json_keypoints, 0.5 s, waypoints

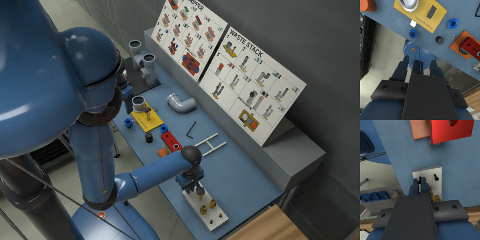R 328 -266 54, 0 0 -100, 99 -17 0, 9. L 338 131 201, 0 0 -100, 18 -98 0, 57. Base. Camera -120 -689 1204, 44 47 -77, 72 -69 0
{"right": {"points": [327.7, -266.4, 174.1, 313.4, -263.8, 54.2, 341.8, -268.6, 54.1]}, "left": {"points": [337.7, 131.4, 321.3, 344.4, 93.8, 201.3, 330.9, 169.2, 201.3]}, "base": [0.0, 0.0, 0.000]}

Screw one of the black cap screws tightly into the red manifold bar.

{"right": {"points": [342.2, -232.0, 249.9, 332.9, -234.2, 129.9, 352.4, -229.8, 129.9]}}
